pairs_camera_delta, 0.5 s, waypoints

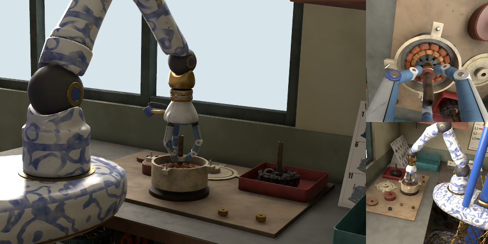R -8 90 1451, -2 98 18, 68 -12 73, 26, tips 0 -19 146, 20 12 145, -18 10 146. Base. Camera 473, 3 -98 -19

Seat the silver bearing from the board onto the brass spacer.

position x=-1 y=+21 z=+4 rotation rx=+0.0 ry=+0.0 rz=+0.1 grip=-15 thumb thumb_x=+0 thumb_y=+29 thumb_z=-18 index index_x=-35 index_y=-21 index_z=-26 middle middle_x=+37 middle_y=-19 middle_z=-28 | base forward=+0 left=+0 turn_left=+0.0
